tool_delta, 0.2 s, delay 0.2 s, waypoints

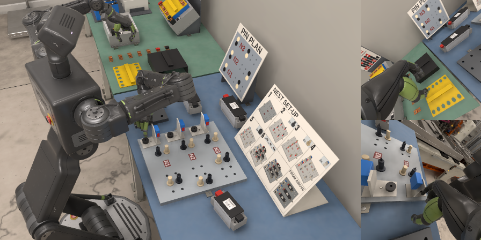R -141 1142 1151, 7 100 -1, -20 0 -98, 42, tips 15 7 124, 13 85 125, 6 43 74, -10 41 65, -21 39 60. L -267 955 1581, 1 100 -1, -97 1 -25, 34, tips 15 -23 124, 24 -72 125, 6 -71 125, -10 -40 66, -21 -39 59. Base. Camera 1174, 0 69 73, 100 0 0

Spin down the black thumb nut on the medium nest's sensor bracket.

R518516503500499498498t500500500i502496500m500501499r500500500l500500500 L503496499499500500501t500501500i500500500m500500500r500500500l500500500 B501500499
